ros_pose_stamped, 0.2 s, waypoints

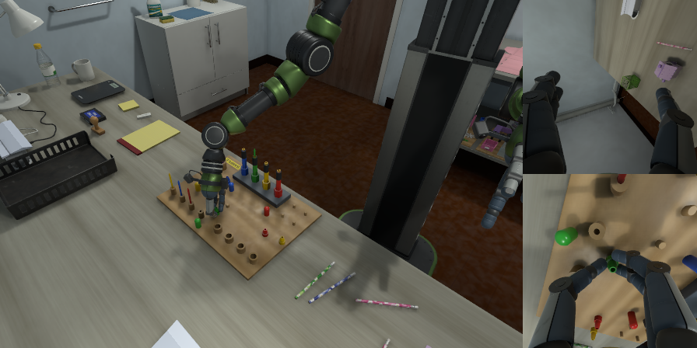R 579 -393 36, 0 0 -100, -90 -44 0, 7, tips 0 -12 145, 12 11 146, -12 13 147. L 546 222 406, 86 0 -51, -51 0 -86, 126, tips 0 75 145, 12 -74 147, -12 -74 147. Base. Camera 1047 142 775, -60 -46 -65, -60 80 -1
right_pose: {position: {x: 0.5786, y: -0.3929, z: 0.0362}, orientation: {x: -0.849, y: 0.529, z: -0.002, w: 0.000}}
right_gripper: {position: 0.0069}
right_thumb: {thumb_x: 0.0000, thumb_y: -0.0121, thumb_z: 0.1450}
right_index: {index_x: 0.0115, index_y: 0.0111, index_z: 0.1461}
right_middle: {middle_x: -0.0115, middle_y: 0.0127, middle_z: 0.1468}
left_pose: {position: {x: 0.5459, y: 0.2218, z: 0.4057}, orientation: {x: -0.615, y: 0.615, z: -0.349, w: 0.350}}
left_gripper: {position: 0.1261}
left_thumb: {thumb_x: 0.0000, thumb_y: 0.0752, thumb_z: 0.1454}
left_index: {index_x: 0.0115, index_y: -0.0741, index_z: 0.1465}
left_middle: {middle_x: -0.0115, middle_y: -0.0741, middle_z: 0.1465}
base: {forward: 0.0000, left: 0.0000, turn_left: 0.000}

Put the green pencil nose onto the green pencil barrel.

right_pose: {position: {x: 0.5778, y: -0.3931, z: 0.0476}, orientation: {x: -0.849, y: 0.529, z: -0.002, w: 0.000}}
right_gripper: {position: 0.0000}
right_thumb: {thumb_x: 0.0000, thumb_y: -0.0063, thumb_z: 0.1429}
right_index: {index_x: 0.0115, index_y: 0.0066, index_z: 0.1444}
right_middle: {middle_x: -0.0115, middle_y: 0.0063, middle_z: 0.1445}
left_pose: {position: {x: 0.5457, y: 0.2220, z: 0.4057}, orientation: {x: -0.615, y: 0.615, z: -0.349, w: 0.350}}
base: {forward: 0.0002, left: 0.0000, turn_left: 0.000}
